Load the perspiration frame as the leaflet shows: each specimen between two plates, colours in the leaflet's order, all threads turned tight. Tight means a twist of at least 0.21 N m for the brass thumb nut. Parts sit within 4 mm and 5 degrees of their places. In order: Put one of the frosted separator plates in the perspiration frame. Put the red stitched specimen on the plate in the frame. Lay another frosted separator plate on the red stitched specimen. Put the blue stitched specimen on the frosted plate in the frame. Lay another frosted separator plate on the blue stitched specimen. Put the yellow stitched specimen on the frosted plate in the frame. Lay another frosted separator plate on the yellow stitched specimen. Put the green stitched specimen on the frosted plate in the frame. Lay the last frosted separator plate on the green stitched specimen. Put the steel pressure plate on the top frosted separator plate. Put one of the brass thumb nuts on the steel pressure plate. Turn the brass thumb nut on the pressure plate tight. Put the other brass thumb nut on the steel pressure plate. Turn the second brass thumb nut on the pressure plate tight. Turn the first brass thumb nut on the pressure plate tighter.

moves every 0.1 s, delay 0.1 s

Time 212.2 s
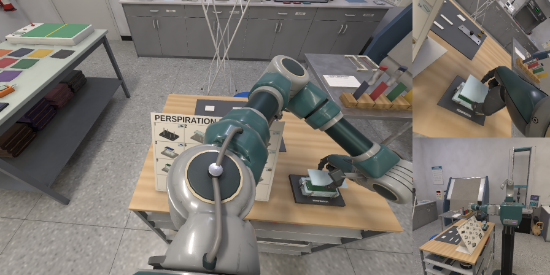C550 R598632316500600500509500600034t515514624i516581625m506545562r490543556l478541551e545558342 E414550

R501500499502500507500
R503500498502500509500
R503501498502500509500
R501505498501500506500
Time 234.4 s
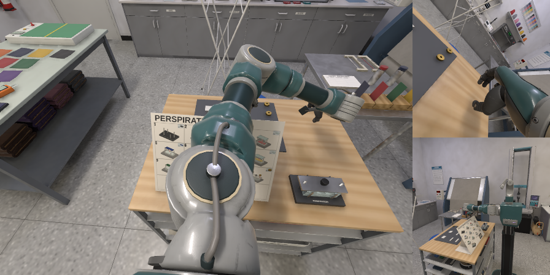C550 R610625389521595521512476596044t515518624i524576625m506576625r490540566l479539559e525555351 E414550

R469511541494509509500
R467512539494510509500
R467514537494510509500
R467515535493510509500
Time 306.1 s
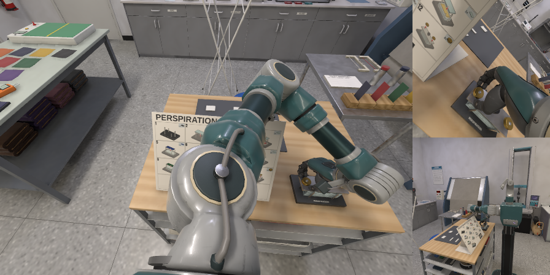C550 R587639317500600500484500599036t514521624i524572625m506571624r490542557l478541552e541561344 E414550

Rt501500500r500497504
Rr500499505l501499503
hold
Rl500499503
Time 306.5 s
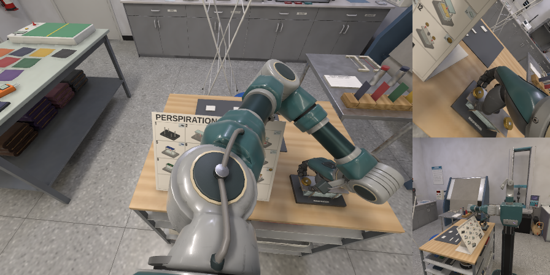C550 R587639317500600500484500599039t515519624i524573625m506573625r490540564l479539557e541561344 E414550

hold
R499498499t500499500i500502500m500502500r500500501
R499492499l500501501
R499486499
R499488499
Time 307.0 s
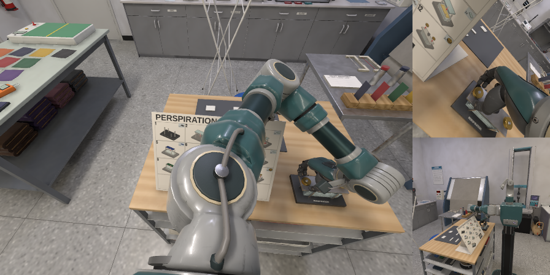C550 R587637317500600500484500599041t515519624i524575625m506575625r490540566l478539559e541560344 E414550

R498495499501498501500t500501500i500499500m500499500
R498499499501488501500t500505500i499498500
R499500499500478500500t500501500
R500500499499472500500t500505500i499498500m500498500
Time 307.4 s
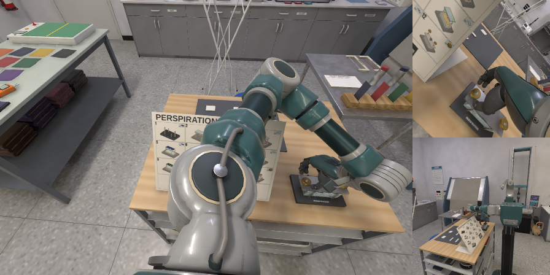C550 R587635317500600501473499596038t515521624i524574625m506574625r490540566l478539560e542561343 E414550

R499500499500473500500t500499500i501500500m500499500
R499499499500483500500i501500500
R499499499
R499499499500499500500
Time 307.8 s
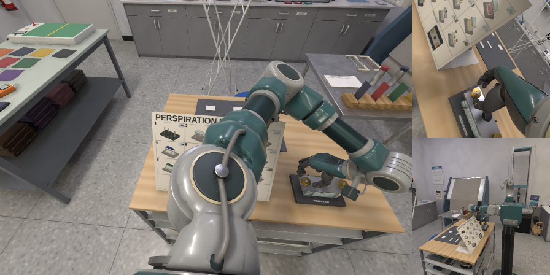C550 R587635317500600500446500584037t515521624i524573625m506573625r490540566l478539560e543561342 E414550

hold
R499500499
R499503499
R499506499
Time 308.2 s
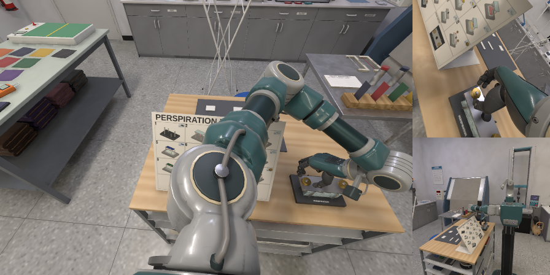C550 R587636317500600500445500584037t515521624i524573625m506573625r490540566l478539560e544561342 E414550

R499506499
R499505500
R499505500
R499505499
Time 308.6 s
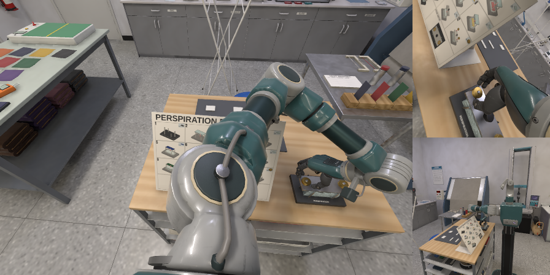C550 R587638317500600500445500584037t515521624i524573625m506573625r490540566l478539560e544562342 E414550

R499503499
hold
hold
Rt500501500i500498500m500498500
Rt500507500i500492500m500493500
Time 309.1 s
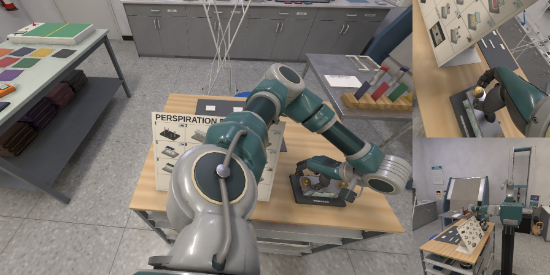C550 R587639317500600500445500584037t515521624i524573625m506573625r490540566l478539560e544563342 E414550

Rt500510500i500488500m500489500
Rt500510500i500488500m500489500
Rt500497500i499498500m500496500
Rt500501500i499497499m500501500
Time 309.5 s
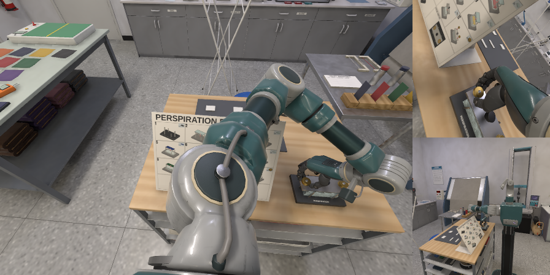C550 R587639317500600500445500584024t515525625i525564626m506563625r490540566l478539560e544563342 E414550

Rt502514496i498492497m500496498r500501499l501500499
Rt503528491i498486495m500490495r500500497l501500497
Rt504535486i497482493m500485493
Rt504533487r500500497
Rt504529489i497483494m499488495r500500497l501500498
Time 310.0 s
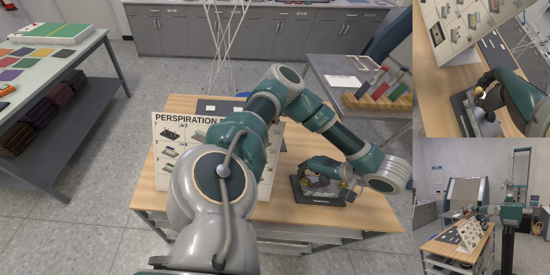C550 R587639317500600500445500584020t513528624i524564625m507562624r490540563l479539557e544563342 E414550

Rt505522493i497486496m499491497l501501498
Rr500500497l500500498
Rr500500497l500500498
Rt506524492i498485495m500490496l500500498
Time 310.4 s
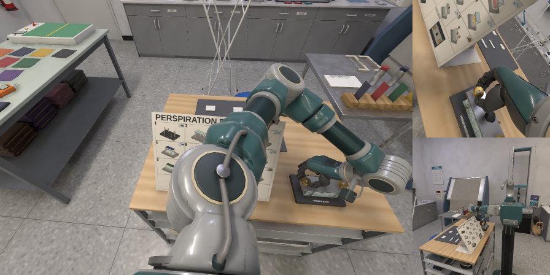C550 R587639317499600500445499584020t513528624i524564626m506562625r490540560l479540555e544563342 E414550

R498499499500501499500t506527490i498483494m500489495r500501497l500501498
R498499499500506499500t507531488i497482493m499487494l500501498
R498499499500512500500t507532487i496481493
R498499499500514500500r500501499l500501499
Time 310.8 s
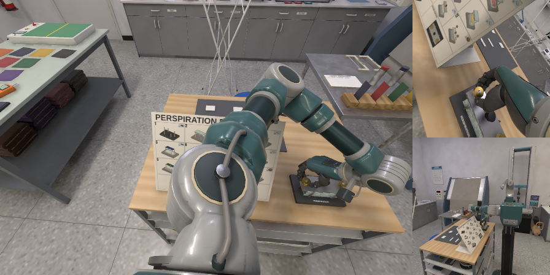C550 R587639317500600500452500588020t511528624i525563626m505561625r490541557l478541552e543562342 E414550

R499499499500515500500l500501499
R499499499500515500500
R499500499500499500500t513532487m500486493r499502499
hold
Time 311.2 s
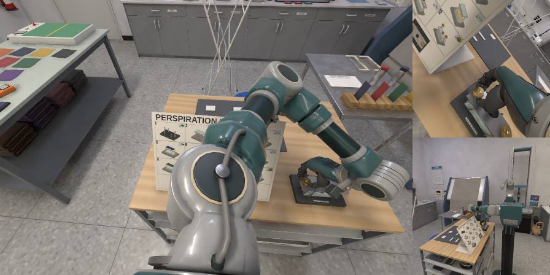C550 R587639317499600500467500594019t508528623i525562625m505562625r490541557l478542551e543562342 E414550

Rt515532487
hold
hold
R498500499500507499500
R498500499500512499500
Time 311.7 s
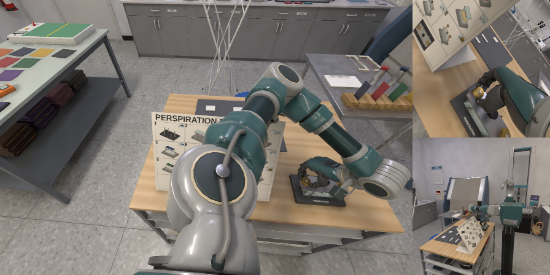C550 R587639317499600500461500592019t510528624i524563625m505561624r490543556l478542551e543562342 E414550

R498500499500510499500
Rt514533486m501487494
hold
hold
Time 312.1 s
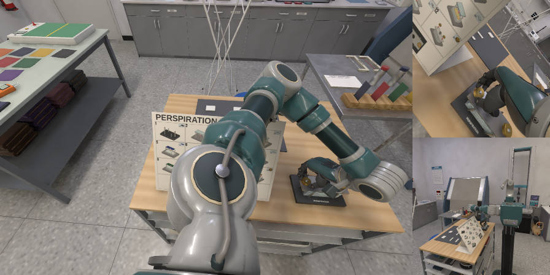C550 R587639317500600500471500596020t513527624i525562625m506562625r490543556l478542551e542562343 E414550

R499500500500507500500
R499500500500513500500
R499500499500510499500
Rt512533486m499485493
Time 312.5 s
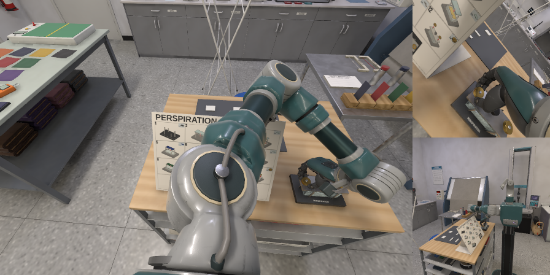C550 R587639317500600500481500598020t513527624i525562625m507563625r490543556l478542551e541561344 E414550

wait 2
Rt507518495i498491497m499492497
Rt499500500i500499500m500499500
Rt500499500i500501500m500501500
Rt500499500i500502500m500502500
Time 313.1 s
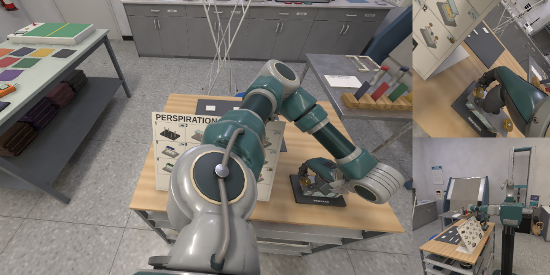C550 R587639317500600500481500598021t513526624i525562625m506563625r490543556l478542551e541561344 E414550

R500500499500501500500t501499500i500503500m500502500
Rt501498500i500504500m500503500
Rt502493500i500511500m500508500r500499504l500499503
Rt502494500i500512500
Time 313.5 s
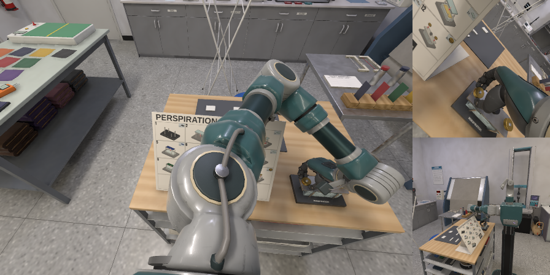C550 R587639317500600500482500598027t513524624i525565625m506566625r490543556l478542551e541561343 E414550

Rt502496500i499511500r500498507l501498506
Rt501500500i498507500r500500504l501499503
Ri498503500r500501503l500500503
Ri499497500r500500502l500500502
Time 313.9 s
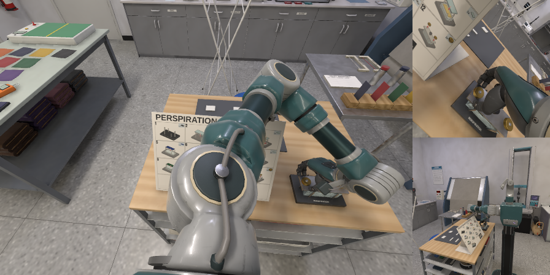C550 R587639317500600500482500598042t515519624i524578625m506573625r490541563l478540556e541561343 E414550

Rt500501500i500495500r500500502
hold
Rr500499501l501500501
R498494499
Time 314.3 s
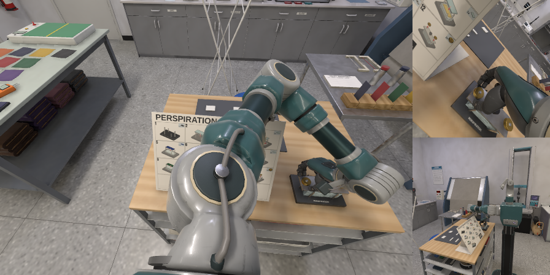C550 R587639317500600500482500598039t515520624i524575625m506573625r490541565l478540558e541561343 E414550

R498483499t501503500m500499500r500499501l501499501
R506477500499501498500t501500500m500501500
R520478500497501496500
R534485500496501495500t500499500m500501500
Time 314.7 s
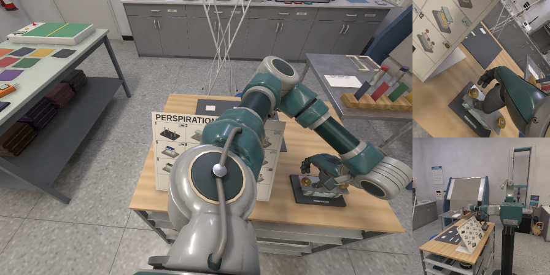C550 R590632317503600498483502599038t515521624i524573625m506573625r490540566l479539559e541559344 E414550

R544492498497501495500
R547497495499500498500
R546499491502499502500
R538502490504498505500
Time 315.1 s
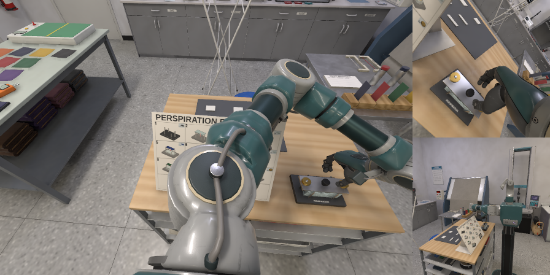C550 R610630315505600496483505598038t515520624i524573625m506574625r490540566l479539559e552559336 E414550

R526506492504498504500
R514508496502499502500
R504506499
R500503500
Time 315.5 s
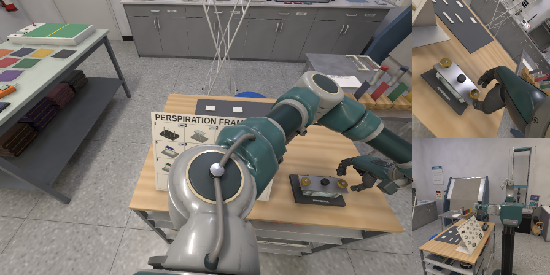C550 R617633314500600499481501598038t515520624i524573625m506574625r490540566l479539559e559561329 E414550

R499501499
hold
hold
hold
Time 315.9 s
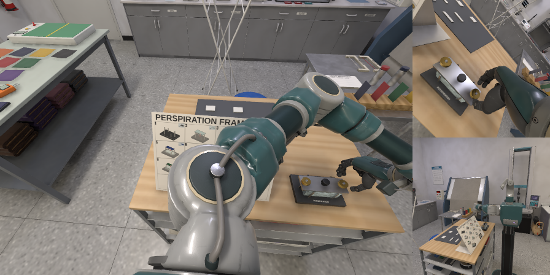C550 R617633313501600499482501598038t515520624i524573625m506574625r490540566l479539559e560561329 E414550

R500504500501500500500
R500508500501499501500
R500510500
R500509500
R500509500
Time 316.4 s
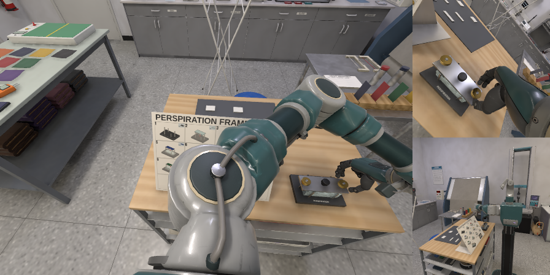C550 R618637314500600500481500598038t515520624i524573625m506574625r490540566l479539559e561563328 E414550

R499508499
hold
hold
R499499499
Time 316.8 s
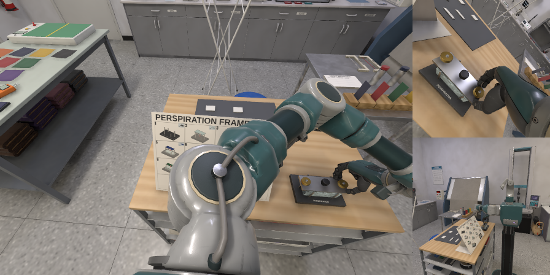C550 R618640314500600500481500598038t515520624i524573625m506574625r490540566l479539559e561564327 E414550

Rt500505500i500495500m500495500
Rt500511500i500489500m500489500
Rt500511500i500488500m500488500
Rt500511500i500489500m500489500
Rt501510497i499496498m500498498r500500499l500500499
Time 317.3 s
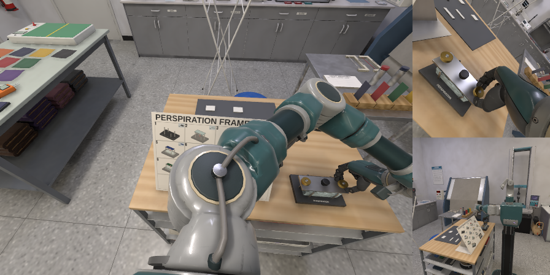C550 R618639314500600500481500598024t515527625i524566626m506565625r490540566l479539559e561564327 E414550

Rt502523492i498491496m499494496r500500497l500500498
Rt504533486i497486494m499489493l501500497
Rt503531487r500500497
Rt504532487i497481494m500485494r500500497l501501497
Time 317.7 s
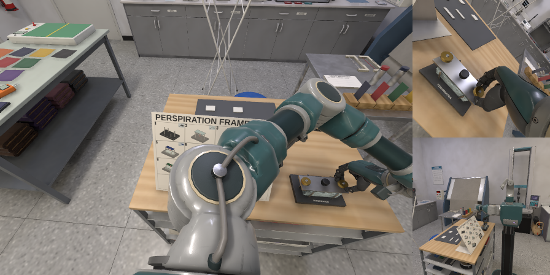C550 R618640314500600500481500598021t515529624i524566625m506564624r490540563l479539557e561564327 E414550

hold
Rr500500497l500500498
Rr500501497l500500498
hold
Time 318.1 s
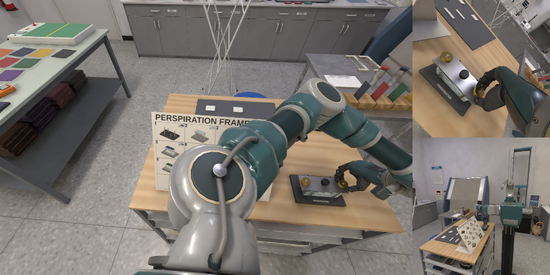C550 R618640314500600500481500598021t515529624i524565625m506563625r490540560l479539554e561564327 E414550

hold
R499499501t504533486m499486494r500501498l500501498
R499499501500509500500
R499499501500524500500
R499499501501535500500r500501499l500501499
